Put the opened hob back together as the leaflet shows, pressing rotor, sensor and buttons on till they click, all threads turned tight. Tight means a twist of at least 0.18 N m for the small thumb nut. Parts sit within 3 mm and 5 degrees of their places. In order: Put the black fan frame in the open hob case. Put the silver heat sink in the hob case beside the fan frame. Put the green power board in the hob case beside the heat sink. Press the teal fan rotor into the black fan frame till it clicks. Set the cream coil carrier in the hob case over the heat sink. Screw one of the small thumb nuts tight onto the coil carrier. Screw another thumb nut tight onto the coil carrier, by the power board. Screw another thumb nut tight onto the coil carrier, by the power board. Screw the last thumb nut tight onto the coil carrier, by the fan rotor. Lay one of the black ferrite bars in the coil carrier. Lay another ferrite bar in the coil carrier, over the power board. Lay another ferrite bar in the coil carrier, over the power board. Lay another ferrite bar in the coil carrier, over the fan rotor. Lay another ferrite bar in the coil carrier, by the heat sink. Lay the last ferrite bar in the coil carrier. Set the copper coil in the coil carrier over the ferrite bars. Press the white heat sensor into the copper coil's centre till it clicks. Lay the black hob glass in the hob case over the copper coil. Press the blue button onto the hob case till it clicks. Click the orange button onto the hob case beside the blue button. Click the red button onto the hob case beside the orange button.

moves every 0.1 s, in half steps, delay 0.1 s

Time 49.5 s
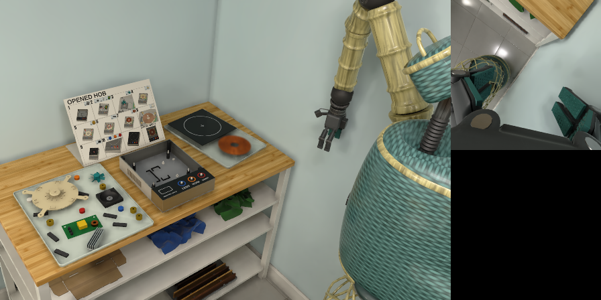C535 R628749635499600500552500585112e617582587

hold
R500504500
R500516500e500516500
R500532500e499534496
R499544498e500544500
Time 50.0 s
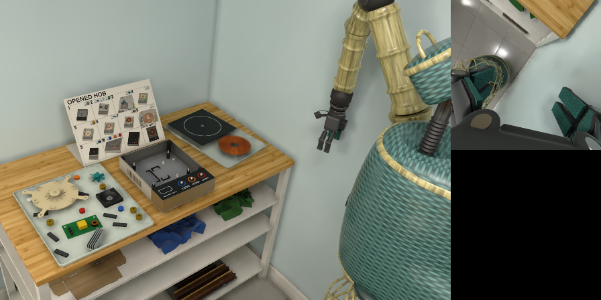C535 R628751635499600500552500585112e617583588

R499550498e504544514
R502548499e503542512
R500542500e502540503
R499536498e501538497
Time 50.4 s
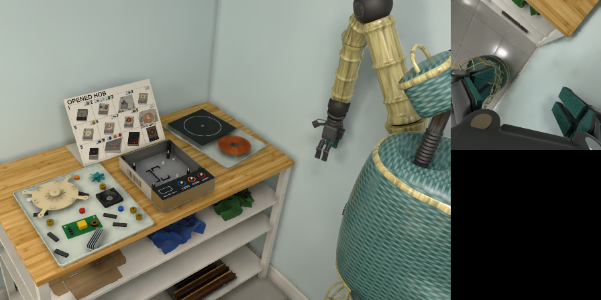C535 R628763635499600500552500585112e618593590

R499536498e501538497
R499538498e500540500
R500538500e499540498
R500530500e496536486
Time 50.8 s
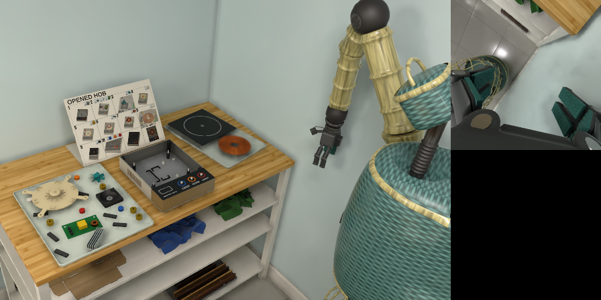C535 R628770635499600500552500585112e618602590

Re495524482
hold
hold
hold
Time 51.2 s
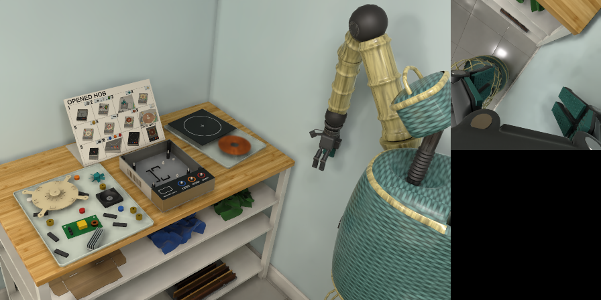C535 R628774634499600500552500585112e617607587

hold
hold
R501500497 B500500504
B501500514
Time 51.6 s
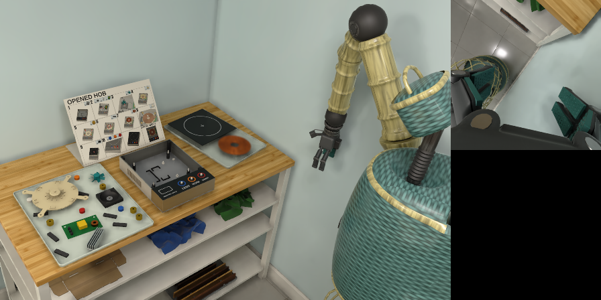C535 R628774635499600500552500585112e617607587

B502500525
R496500500 B503500536
B504500546
R496500498 B505500555
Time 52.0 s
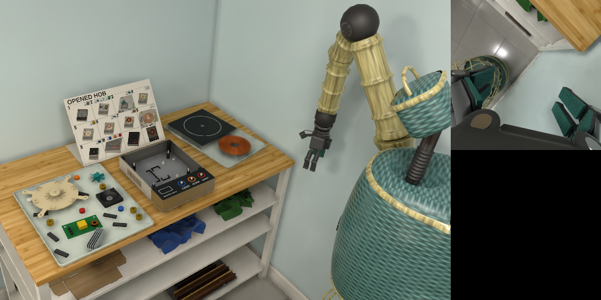C535 R614774632499600500545500589112e610607585

B506500563
B506500569
B506500574
R499498498 B507500576
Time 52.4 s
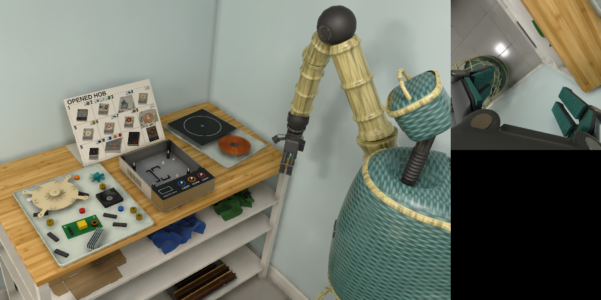C535 R584774622499600500526500596112e590607575

B507500576
B507500577
B507500575
B507500571
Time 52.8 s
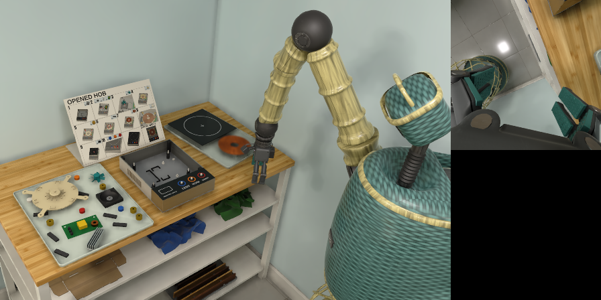C535 R555774605500600500506500600112e568607558

B506500565
B505500560
B504500550
B504500541
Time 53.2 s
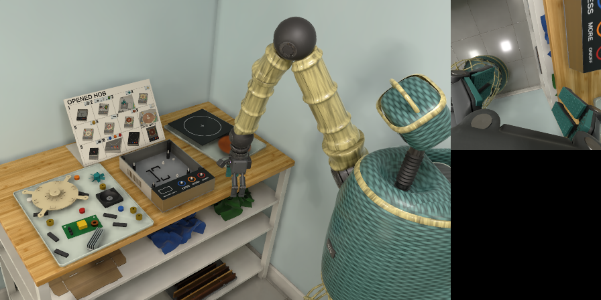C535 R531774583500600500486500599112e554607539

R502500500 B503500530
R502500502 B502500519
R504500503 B502500508
R504498503 B505500501
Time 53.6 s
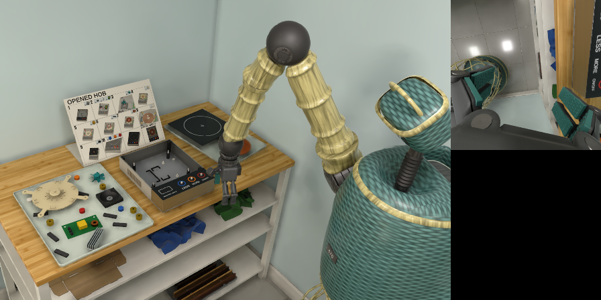C535 R521774570500600500476500597112e548607529

B514500496
B525500494
B536500493
B545500492
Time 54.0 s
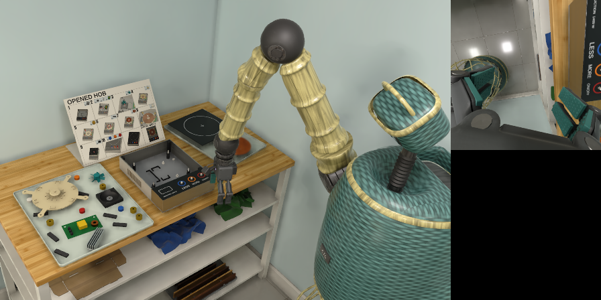C535 R517774571499600499477500597112e543607530

B553500489
B559499487
B563499486
B566499488
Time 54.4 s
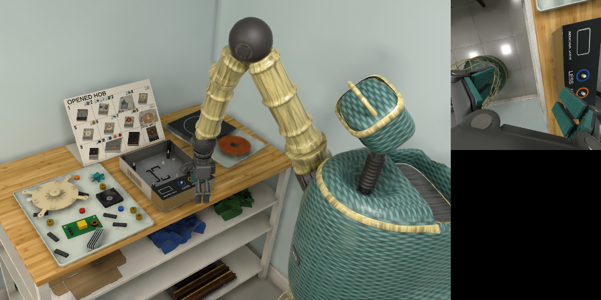C535 R495774570499600500481500598112e522607528

B566499488
B564499487
B560499488
B555500489
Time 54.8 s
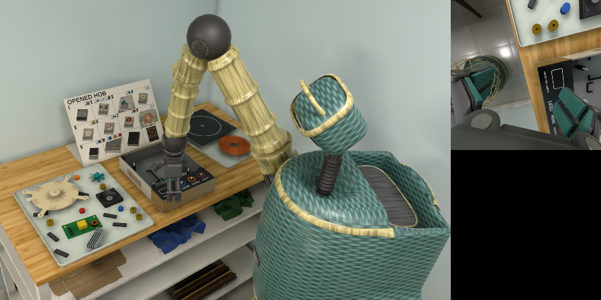C535 R470774570500600500484500599112e496607527

B548500491
B539500491
B529500493
B518500496
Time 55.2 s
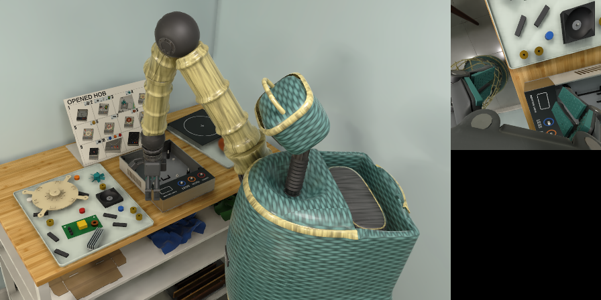C535 R454774570500600500487500599112e476607526

B508500497
B501500492
B499500482
R504500502 B500500469
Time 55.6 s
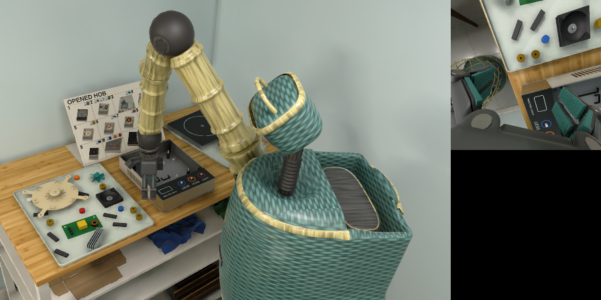C535 R451774571500600500488500599112e472607527

B500500457
B499500447
B499500438
R504498500 B500500431
